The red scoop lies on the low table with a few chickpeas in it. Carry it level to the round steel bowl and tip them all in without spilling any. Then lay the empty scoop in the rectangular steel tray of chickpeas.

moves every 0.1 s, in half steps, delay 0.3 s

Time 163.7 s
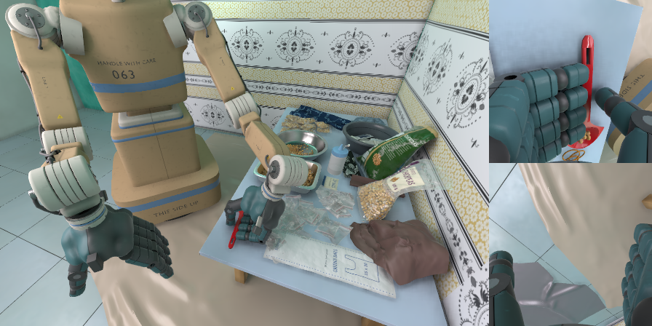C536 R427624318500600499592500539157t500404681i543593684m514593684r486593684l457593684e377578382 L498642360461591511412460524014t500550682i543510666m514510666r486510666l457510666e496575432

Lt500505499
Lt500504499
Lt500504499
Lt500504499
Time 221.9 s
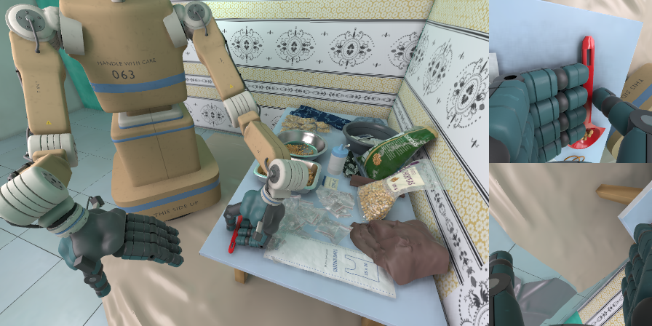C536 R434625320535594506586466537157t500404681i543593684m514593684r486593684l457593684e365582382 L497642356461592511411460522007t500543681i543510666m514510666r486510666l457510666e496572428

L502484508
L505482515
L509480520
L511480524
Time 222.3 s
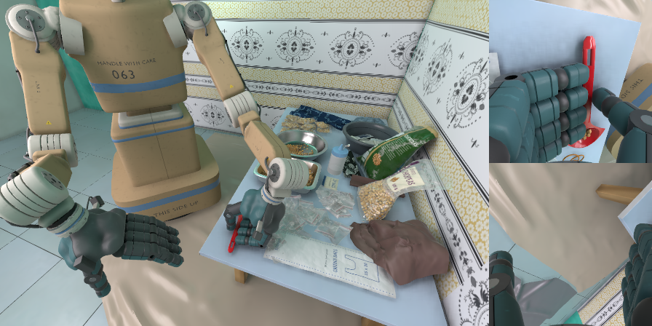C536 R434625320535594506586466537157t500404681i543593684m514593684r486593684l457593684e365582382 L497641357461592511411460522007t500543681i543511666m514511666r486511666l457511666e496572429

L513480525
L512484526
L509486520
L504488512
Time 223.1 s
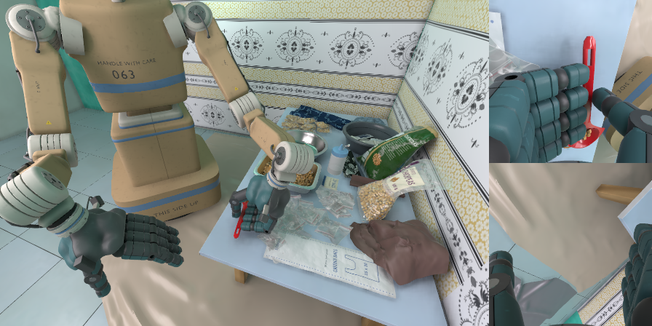C536 R434625320535594506586466537157t500404681i543593684m514593684r486593684l457593684e365582382 L502635364461592510411460522006t500543681i543511666m514511666r486511666l457511666e500576436

hold
R499494502 L499492502
R500482500e505482496 L500482500e498478489
R500466500498500499500e507464497 L500466500e496460488
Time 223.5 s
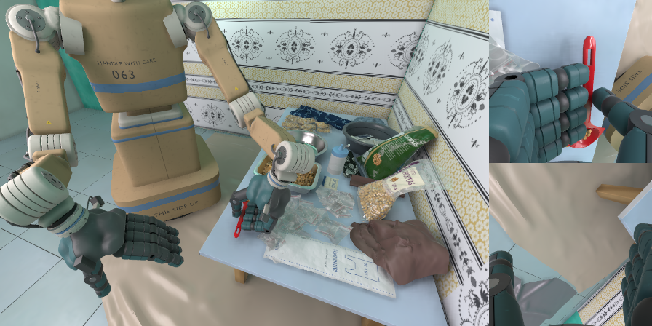C536 R434625320535594506586466537157t500404681i543593684m514593684r486593684l457593684e365582382 L502635364461592511411460522006t500543681i543511666m514511666r486511666l457511666e500576436

R500452500e506448499 L498452499498500499500e493442488
R497448501e507440500 L498444499e491436487
R498442499e507438497 L499442502e493434488
R499448502e508442498 L499448502e493436488
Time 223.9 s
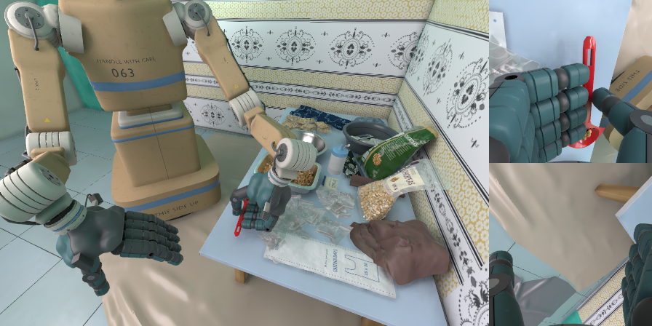C536 R435620320535593505586466538157t500404681i543593684m514593684r486593684l457593684e365577383 L502630364461592510411460522006t500543681i543511666m514511666r486511666l457511666e500570436

R501456503e507444500 L498456503e491438487
R499460502e506446502 L499458502e491438487
R499460502e506446502 L499458502e491438487
R498460503e506446502 L498458503e491438487
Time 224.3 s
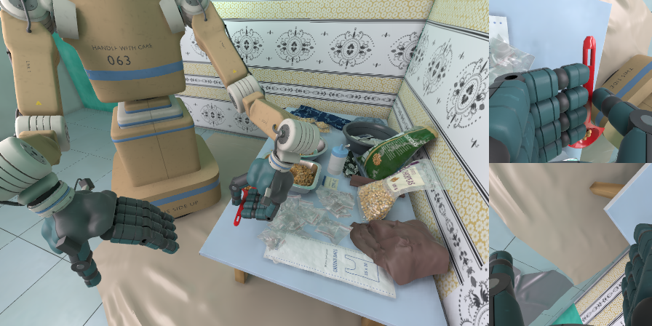C536 R434609320535594505586466537157t500404681i543593684m514593684r486593684l457593684e365565383 L502619364461592510411460522006t500543681i543511666m514511666r486511666l457511666e499557436

R499460502e507444500 L498458503e491436487
R499460502e507442500 L498460503e491434487
R498458503e507442500 L498458503e491432485
R498458503e507442500 L497456505e491430485
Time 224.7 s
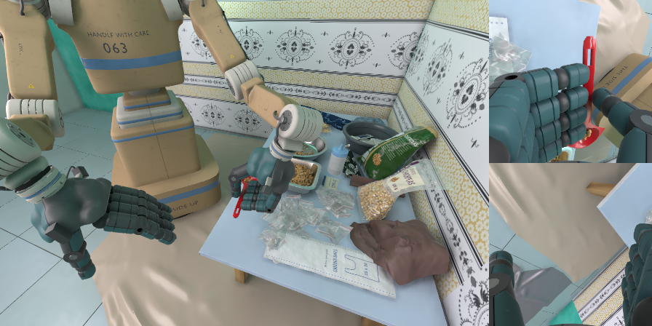C536 R435601320535593505586466537157t500404681i543593684m514593684r486593684l457593684e366554384 L502611364461592510411460522006t500543681i543511666m514511666r486511666l457511666e497546435

R496462502e507440500 L497458505e492428483
R496470502e509440501 L496468507500500500500e490424479
R498482503e508452498 L496480507e490436479
R498494503502500501500e508476495 Le495464482
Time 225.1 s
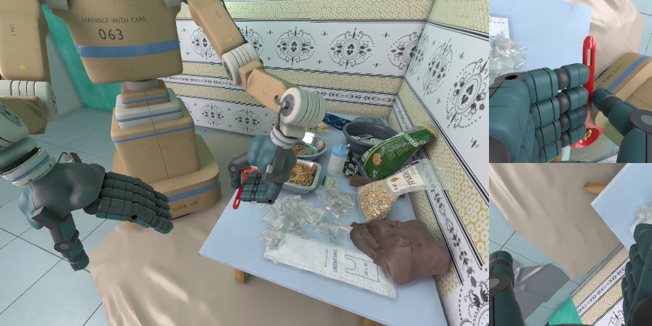C536 R435592320535593505586466538157t500404681i543593684m514593684r486593684l457593684e366543385 L502603364461592510411460522006t500543681i543511666m514511666r486511666l457511666e496533435

Re507492493
L498494503500500500500
hold
hold
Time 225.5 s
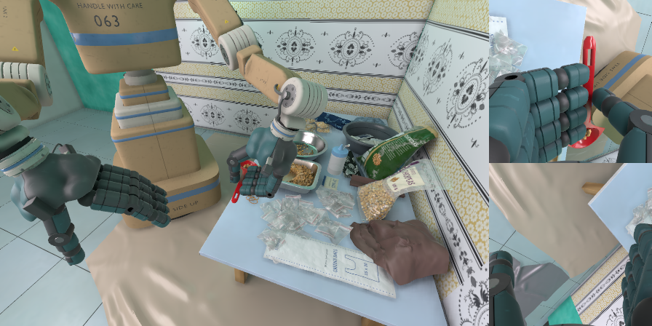C536 R434590320535594506586466537157t500404681i543593684m514593684r486593684l457593684e367538386 L501600364461592511411460522006t500543681i543511666m514511666r486511666l457511666e495527434

hold
hold
hold
hold
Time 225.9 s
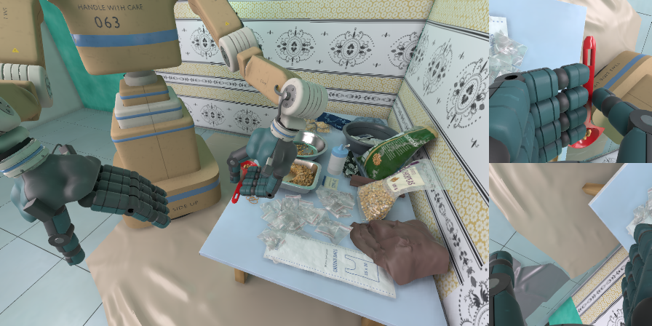C536 R434590320535594506586466537157t500404681i543593684m514593684r486593684l457593684e366538386 L502600364461591511411460522006t500543681i543511666m514511666r486511666l457511666e495528434

L500494507
L504494512
L509496520
L515496529
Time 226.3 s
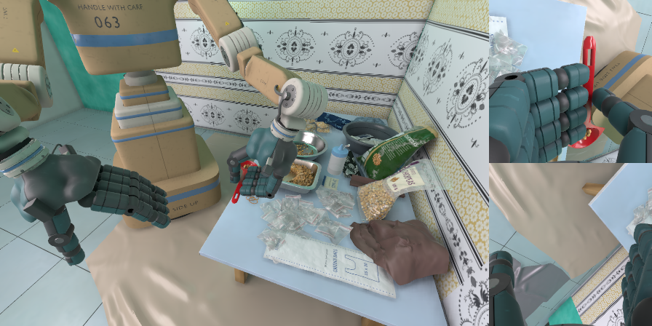C536 R434590320535594506586466537157t500404681i543593684m514593684r486593684l457593684e366538386 L502600364461591511411460522006t500543681i543511666m514511666r486511666l457511666e495528434

L522494540498502499500
L526494548498504499500
L534496555499504497500
R499496502 L538496562
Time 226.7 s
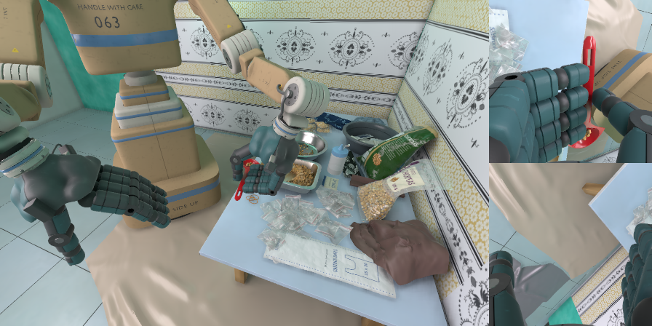C536 R434590320535594506586466537157t500404681i543593684m514593684r486593684l457593684e366538386 L505600369461592511411460522006t500543681i543511666m514511666r486511666l457511666e498532440

L544496573498504499500
L549496579498504499500
L553500584499504497500
L553502584499504497500
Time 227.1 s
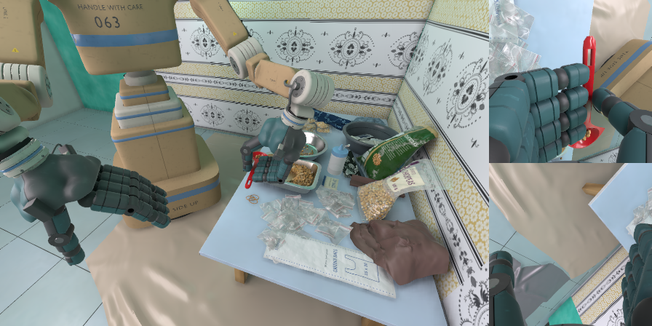C536 R434590320535594506586466537157t500404681i543593684m514593684r486593684l457593684e366538386 L513600381463592510411462525006t500543681i543511666m514511666r486511666l457511666e503538453

L553502584498504499500
L553502584498504499500
L552504583499504497500
L552506583499506497500
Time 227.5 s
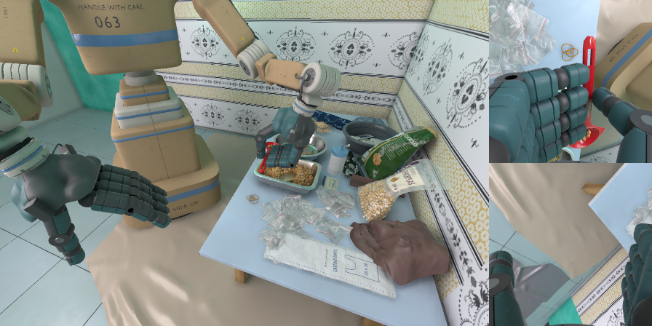C536 R434590320535594506586466537157t500404681i543593684m514593684r486593684l457593684e367538386 L525601399466593510411464529006t500543681i543511666m514511666r486511666l457511666e511541470

L553508584499506497500
L553508584499504497500
L552506583499504497500
L551506580499504497500
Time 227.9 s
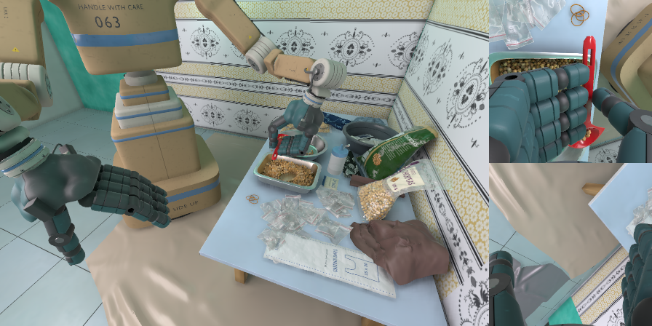C536 R434590320535594506586466537157t500404681i543593684m514593684r486593684l457593684e366538386 L537603417468594510412466533006t500543681i543511666m514511666r486511666l457511666e518539485

L548506573499504497500
L542504567
L534502558499502497500
L531500548498502496500
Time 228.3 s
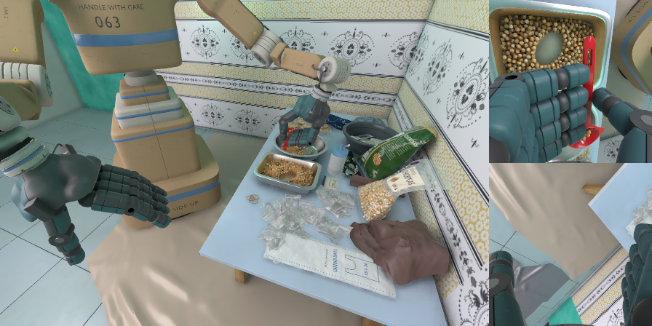C536 R434590320535594506586466537157t500404681i543593684m514593684r486593684l457593684e366538386 L548606434469595510412468535006t500543681i543511666m514511666r486511666l457511666e523535499

L523498538
L518498531500502500500
L510498521
L506496513
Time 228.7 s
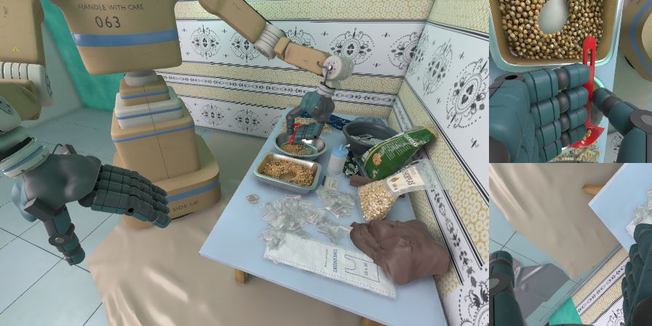C536 R434590320535594506586466537157t500404681i543593684m514593684r486593684l457593684e366538386 L556607446471595509412470537006t500543681i543511666m514511666r486511666l457511666e525531506

L501496506499500497500
hold
hold
hold
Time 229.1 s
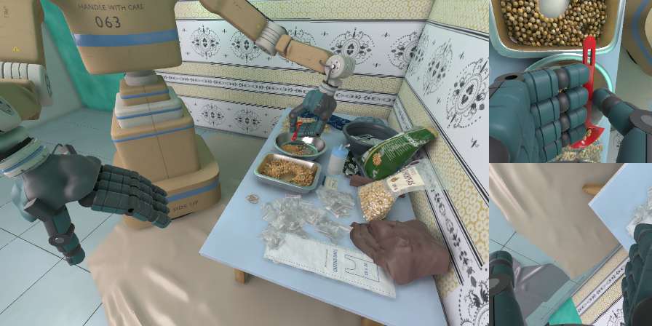C536 R434590320534594506586466537157t500404681i543593684m514593684r486593684l457593684e366538386 L559608450471595509413469538006t500543681i543511666m514511666r486511666l457511666e526530508

hold
hold
hold
hold
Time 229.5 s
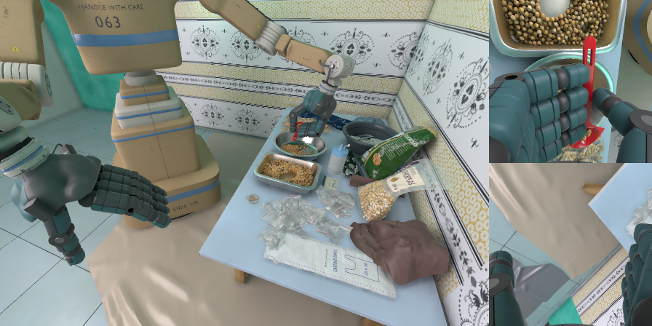C536 R434590320534594506586466537157t500404681i543593684m514593684r486593684l457593684e366538386 L559608450471595509412470538006t500543681i543511666m514511666r486511666l457511666e526530508

hold
hold
hold
hold
hold
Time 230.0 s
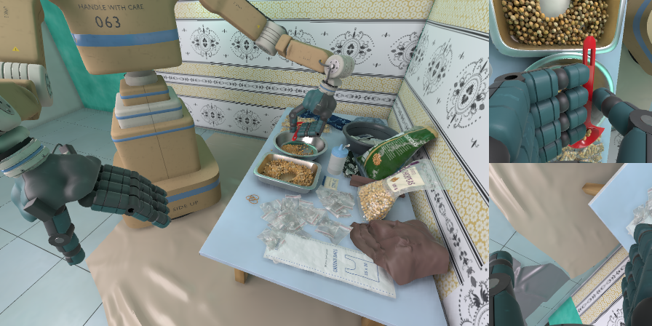C536 R434590320534594506586466537157t500404681i543593684m514593684r486593684l457593684e366538386 L559608450471595509412470538006t500543681i543511666m514511666r486511666l457511666e526530508

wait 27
L499500502498502499500
L499506502496502495500
L499514502495502490500
L497522501492504486500
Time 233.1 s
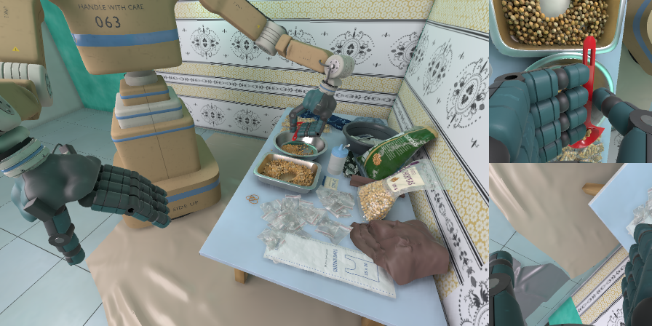C536 R434590320534594506586466537157t500404681i543593684m514593684r486593684l457593684e366538386 L559608449472595509413470538006t500543681i543511666m514511666r486511666l457511666e526530508

L496530502489506481500
L496534502485508476500
L494532501481510474500
L492528502479512473500
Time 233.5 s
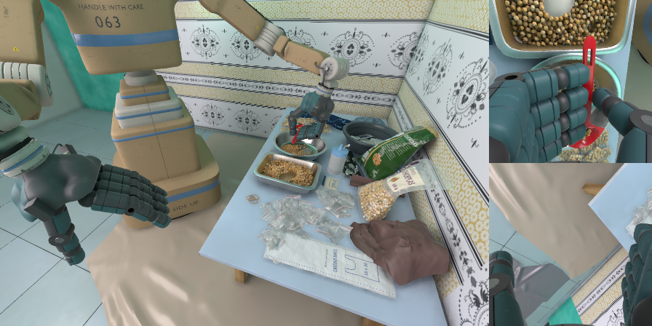C536 R434590320534594506586466537157t500404681i543593684m514593684r486593684l457593684e366538386 L559613449480598505412479542006t500543681i543511666m514511666r486511666l457511666e523532514

L489520502478514474500
L488512504478514474500
L487504506477514473500
L487500506476514475500
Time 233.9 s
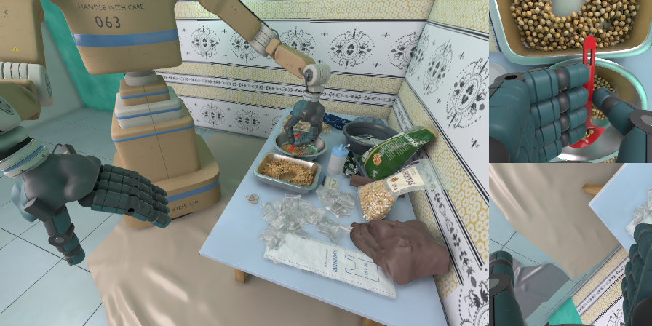C536 R434590320534594506586466537157t500404681i543593684m514593684r486593684l457593684e366538386 L558620450499600493413503550006t500543681i543511666m514511666r486511666l457511666e517534527

L488494507476514478500
L486488508476516478500
L486484508475516477500
L486482508471514479500
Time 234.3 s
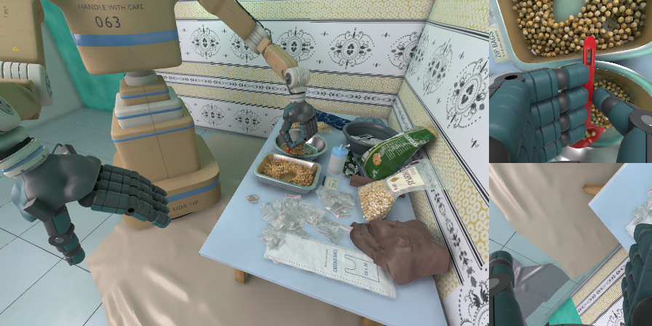C536 R434590320535594506586466537157t500404681i543593684m514593684r486593684l457593684e367538386 L556622450516595475422528556006t500543681i543511666m514511666r486511666l457511666e511532540

L483482508469512482500
L482480510469510482500
L484480511466508486500
L484480514465504487500
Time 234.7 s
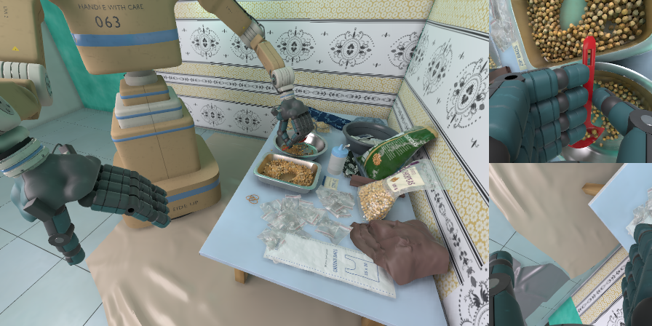C536 R434590320535594506586466537157t500404681i543593684m514593684r486593684l457593684e367537386 L554619451527585455435551556006t500543681i543511666m514511666r486511666l457511666e505528553

L488480516464500489500
L491478518463498491500
L495478518467494493500
L496482517467492496500
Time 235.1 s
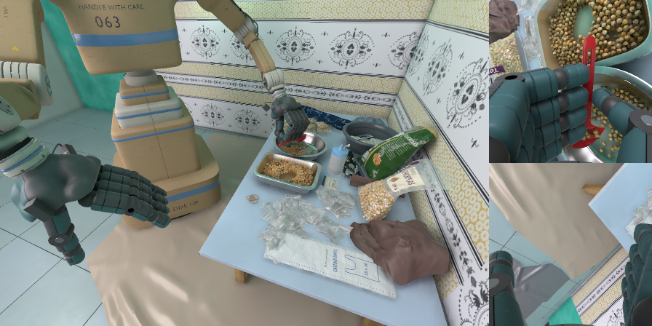C536 R434590320535594506586466537157t500404681i543593684m514593684r486593684l457593684e367537385 L551615454533568434443570544006t500543681i543511666m514511666r486511666l457511666e496526562

L495484516467490496500
L496484517466488497500
L500486519466488497500
L502488520466486497500
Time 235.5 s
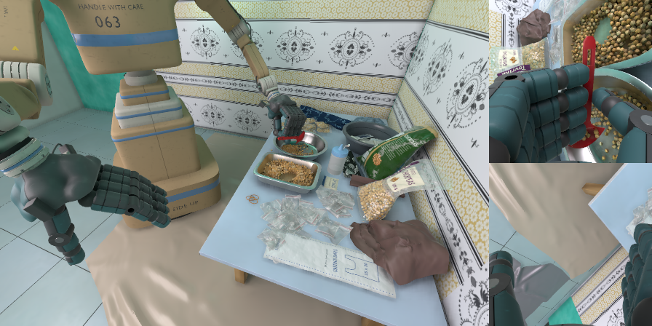C536 R434590320535594506586466537157t500404681i543593684m514593684r486593684l457593684e367537385 L550612457539548421445581522006t500543681i543511666m514511666r486511666l457511666e488529565

L502490520466484497500
L502490520467484496500
L500490519468484494500
L498492518469484492500
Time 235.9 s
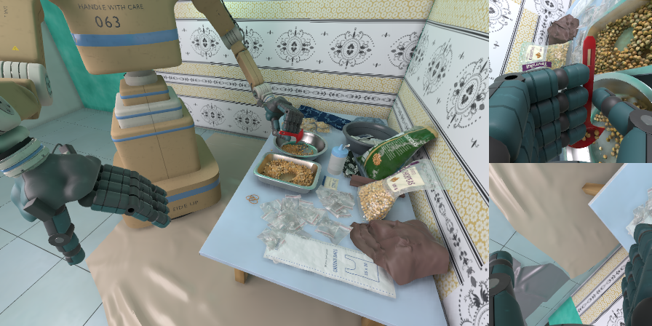C536 R434590320535594506586466537157t500404681i543593684m514593684r486593684l457593684e367537385 L550609461547526416446584496006t500543681i543511666m514511666r486511666l457511666e479535564

L495492516469484490500
L491490513469486485500
L490488512471486482500
L485488512473486478500
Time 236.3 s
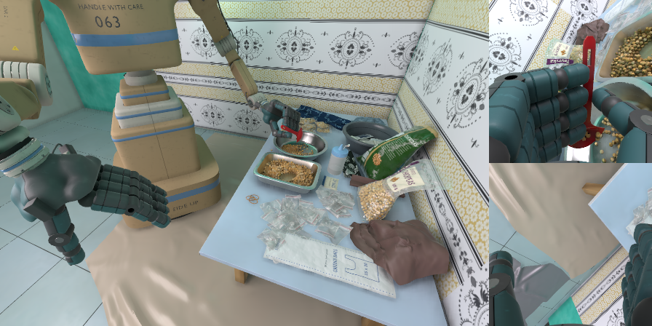C536 R434590320535594506586466537157t500404681i543593684m514593684r486593684l457593684e367537385 L550607465558504418452582470006t500543681i543511666m514511666r486511666l457511666e472544558

L482486510476488475500
L480486506478488472500
L477482502482486469500
L474478500483484470500
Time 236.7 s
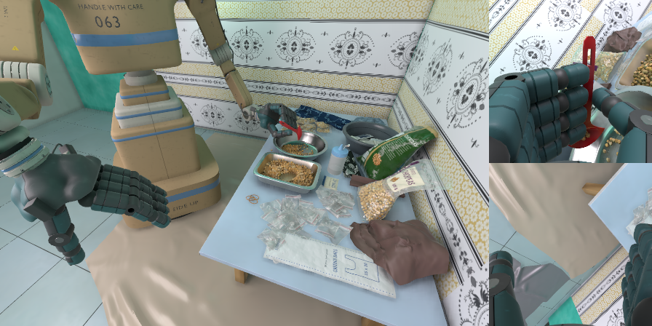C536 R434590320534594506586466537157t500404681i543593684m514593684r486593684l457593684e367537385 L548605468564479426468579449006t500543681i543511666m514511666r486511666l457511666e468553547

L473470502484486469500
L475464503484486469500
L481456500486488470500
L489452495488490471500
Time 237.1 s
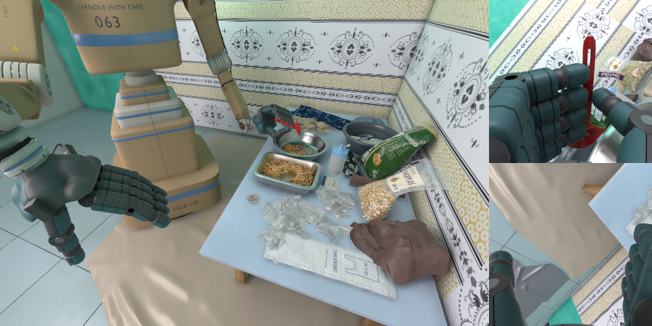C536 R434590320535594506586466537157t500404681i543593684m514593684r486593684l457593684e367537386 L542601469564455437491576436006t500543681i543511666m514511666r486511666l457511666e467559535

L494452494490492475500
L496458495491494480500
L497466498492498486500
L498478499494500491500
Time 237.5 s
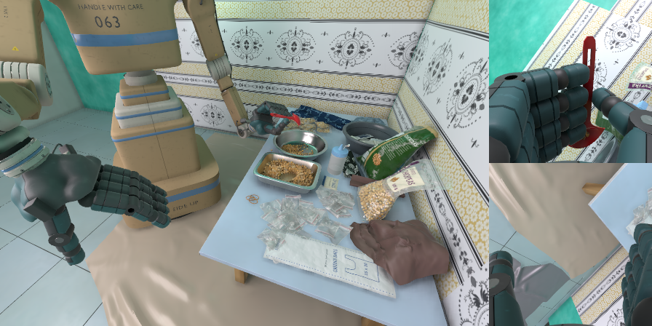C536 R434590320534594506586466537157t500404681i543593684m514593684r486593684l457593684e367537386 L539593469557437447512570430006t500543681i543511666m514511666r486511666l457511666e470562528

L498488499496500495500
L498492499
hold
hold
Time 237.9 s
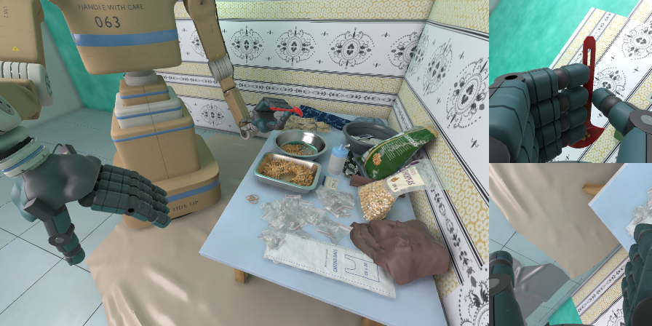C536 R434590320534594506586466537157t500404681i543593684m514593684r486593684l457593684e367537386 L538587468552430452520565427006t500543681i543511666m514511666r486511666l457511666e471562526

hold
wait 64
L499502502503500502500
L501512503505502508500
L501526506506504513500
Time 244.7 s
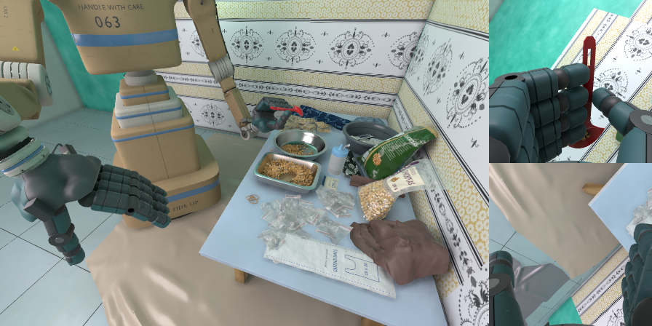C536 R434590320534594506586466537157t500404681i543593684m514593684r486593684l457593684e367537386 L538587468552429452520565427006t500543681i543511666m514511666r486511666l457511666e471562526

L503538507510506521500
L508548505516510531500
L519552503517514540500
L531544500521518545500
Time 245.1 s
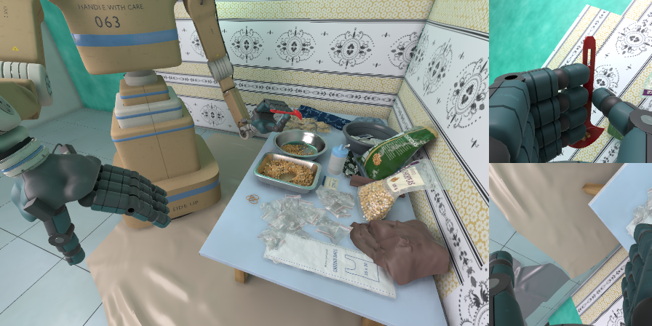C536 R434590320534594506586466537157t500404681i543593684m514593684r486593684l457593684e367537386 L539593469557437447511570430006t500543681i543511666m514511666r486511666l457511666e470561528

L537532498525520547500
L535522494533520545500
L529514488538520541500
L520508484544520535500
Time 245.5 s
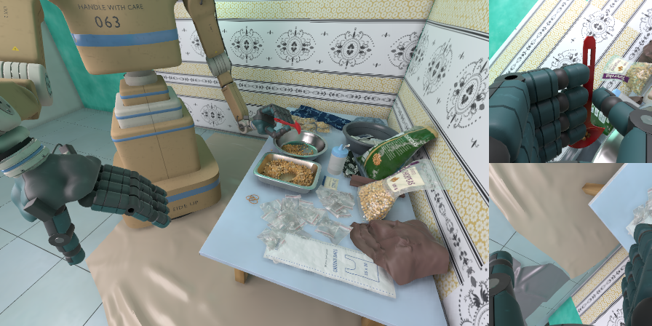C536 R434590320534594506586466537157t500404681i543593684m514593684r486593684l457593684e367537386 L546604469565466432479578441006t500543681i543511666m514511666r486511666l457511666e468556542

L510506480549522527500
L502504475551524516500
L498504470553526510500
L496506469553526506500
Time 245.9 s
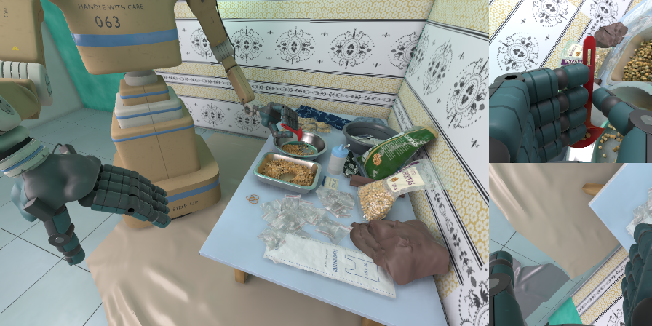C536 R434590320534594506586466537157t500404681i543593684m514593684r486593684l457593684e367537385 L551608465558506418451583472006t500543681i543511666m514511666r486511666l457511666e473542559

L498510470554522504500
L499512468556518505500
L502514471557514508500
L507516474557506510500
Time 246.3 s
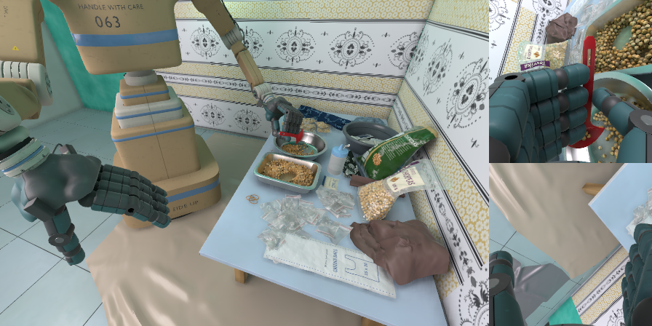C536 R434590320534594506586466537157t500404681i543593684m514593684r486593684l457593684e367537385 L550611458542542419445583515006t500543681i543511666m514511666r486511666l457511666e486530565

L514516478557498515500
L518520483553492524500
L522522488550484529500
L523518491547480535500
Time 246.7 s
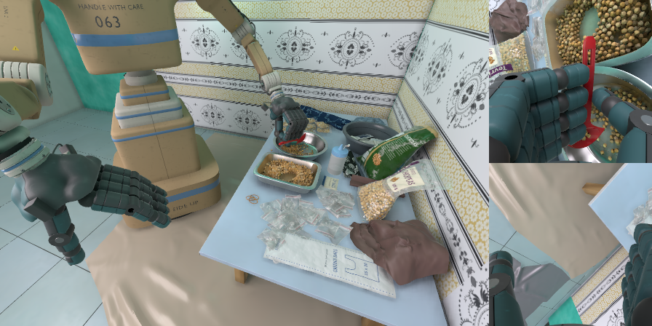C536 R434590320534594506586466537157t500404681i543593684m514593684r486593684l457593684e367537386 L552617452533575442441564549006t500543681i543511666m514511666r486511666l457511666e500527558

L521510492543478537500
L518498495539478539500
L515484495535476541500
L510464495534478543500
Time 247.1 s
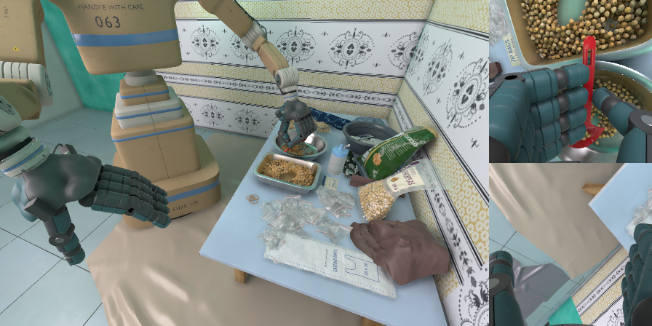C536 R434590320534594506586466537157t500404681i543593684m514593684r486593684l457593684e367538386 L557622450517595475422528556006t500543681i543511666m514511666r486511666l457511666e512532539

L503448492533480545500
L485438471528482542500
L464440449521486535500
L447460431513490520500
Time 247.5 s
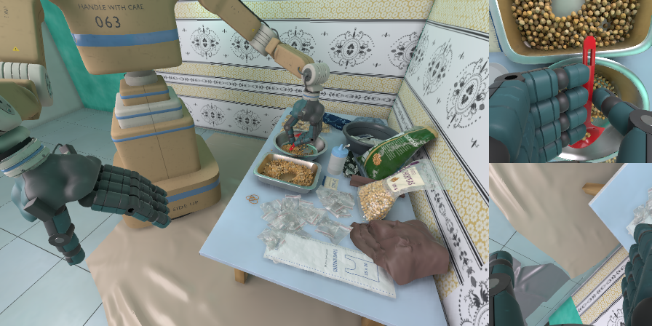C536 R434590320534594506586466537157t500404681i543593684m514593684r486593684l457593684e366538386 L559616449487599501411488545006t500543681i543511666m514511666r486511666l457511666e522532517

L441480422508494510500
L439490416504496505500
L442492416503496502500
L441494417502496501500
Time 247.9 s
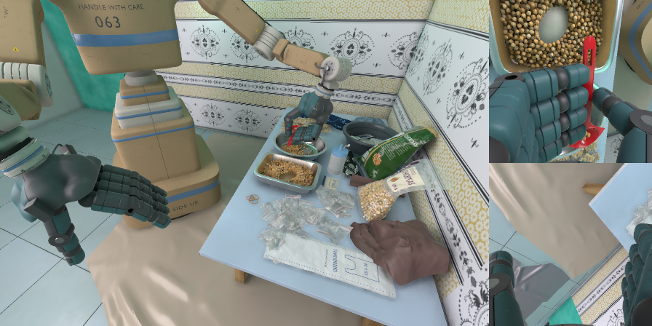C536 R434590320534594506586466537157t500404681i543593684m514593684r486593684l457593684e366538386 L549607436470595510412468536006t500543681i543511666m514511666r486511666l457511666e522535499

L441492417501496503500
L441492417501496503500
L441492417501496503500
L441492417501496503500
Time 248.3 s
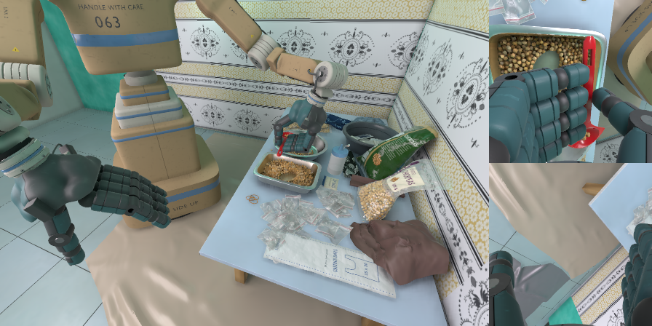C536 R434590320534594506586466537157t500404681i543593684m514593684r486593684l457593684e367538386 L537606417467594511412466532006t500543681i543511666m514511666r486511666l457511666e516540483

L441490417502496501500
L441490417502496501500
L441492417501496503500
L443492418501496503500
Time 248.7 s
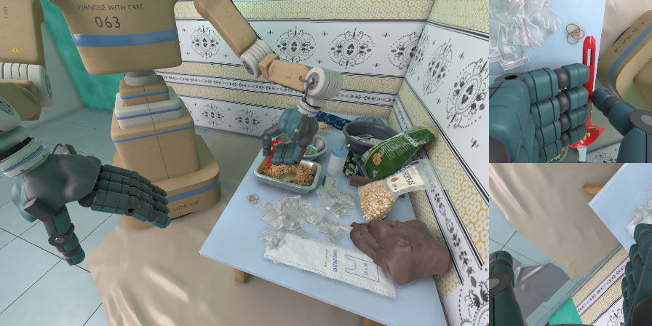C536 R434590320534594506586466537157t500404681i543593684m514593684r486593684l457593684e366538386 L524605399465593511412464529006t500543681i543511666m514511666r486511666l457511666e509542466

L443490418502496501500
L446490425500496500500
L449490432500496500500
L459492445
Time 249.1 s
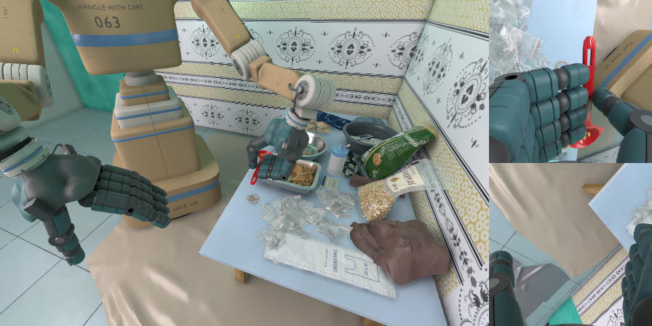C536 R434590320534594506586466537157t500404681i543593684m514593684r486593684l457593684e367538386 L512604381463592512412461526006t500543681i543511666m514511666r486511666l457511666e501537449

L469492456500498500500
L479494473
L486492484
hold
